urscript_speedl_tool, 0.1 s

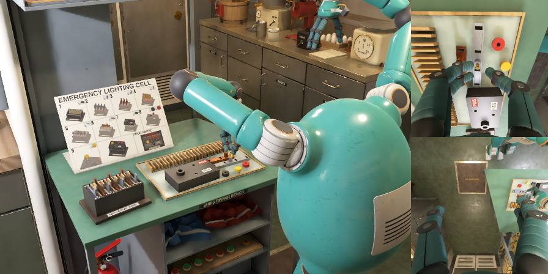R 434 386 1538, 0 100 0, -84 0 -55, 126, tips 0 -75 146, 12 74 147, -12 74 147. L 89 767 1434, 1 100 -1, 45 -1 -89, 20, tips 0 19 146, 12 -18 147, -12 -18 147. Base. Camera 843, -1 45 89, 100 1 0

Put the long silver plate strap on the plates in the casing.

speedl(in_tool([0.000, 0.000, 0.000, 0.00, 0.00, 0.00]), a=5) # right
rq_move(0) # right
set_thumb([0.000, 0.000, 0.000]) # right
set_index([0.000, 0.000, 0.000]) # right
set_middle([0.000, 0.000, 0.000]) # right
speedl(in_tool([0.008, -0.007, 0.042, 0.00, 0.00, 0.00]), a=5) # left
rq_move(214) # left
set_thumb([0.000, 0.000, 0.000]) # left
set_index([0.000, 0.000, 0.000]) # left
set_middle([0.000, 0.000, 0.000]) # left
set_base([0.000, 0.000, 0.00])
